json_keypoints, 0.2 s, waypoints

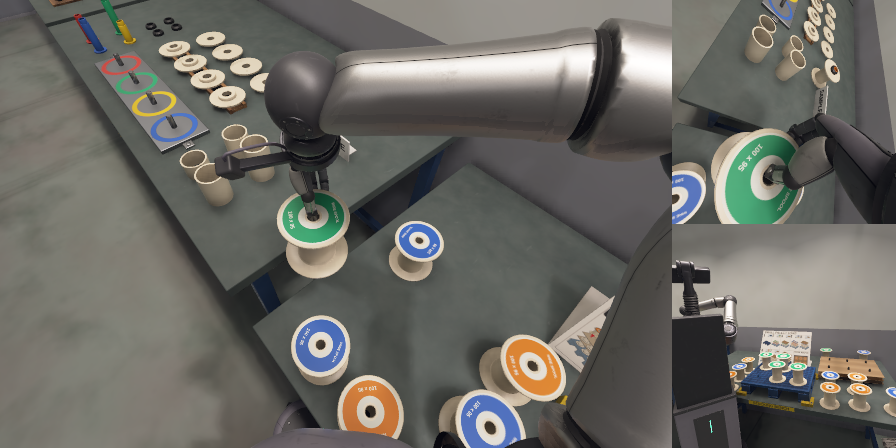R 394 60 281, -30 -13 -94, 92 24 -33, 19, tips 13 16 104, 18 49 105, 4 46 105, -11 42 101. Base. Camera 122 5 635, 57 4 -82, 7 -100 0
{"arm": {"points": [430.2, 75.5, 394.4, 375.9, 55.6, 287.5, 411.3, 64.7, 274.9], "thumb": [12.8, 16.4, 104.2], "index": [17.6, 48.8, 105.0], "middle": [3.6, 46.4, 104.6], "ring": [-10.6, 42.1, 101.2]}, "base": [0.0, 0.0, 0.000]}

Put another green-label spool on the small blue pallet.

{"arm": {"points": [415.5, 98.0, 393.9, 367.7, 79.9, 284.7, 389.4, 85.7, 276.8], "thumb": [13.7, 32.1, 101.5], "index": [17.3, 43.8, 103.6], "middle": [3.8, 41.1, 102.2], "ring": [-10.5, 41.5, 100.9]}, "base": [0.0, 0.1, 0.000]}
